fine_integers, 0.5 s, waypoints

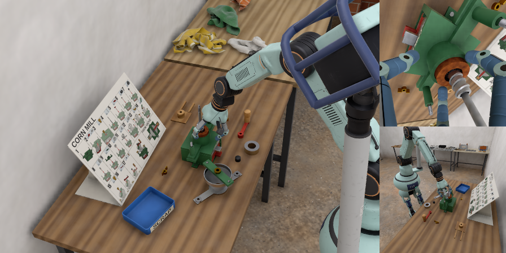R 582 63 922, 32 15 -94, 85 40 35, 77, tips 0 -48 147, 40 23 146, -40 23 147. Base. Camera -318 901 2075, 56 -48 -67, -68 -73 -6
58204,6285,92160,15629,24584,4447,7723,0,-4752,14672,3978,2306,14647,-4014,2317,14651,0,0,0

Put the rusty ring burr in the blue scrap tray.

58204,6285,91960,15623,24573,4457,5448,0,-4673,14668,2319,1334,14692,-2410,1396,14696,32,9,1
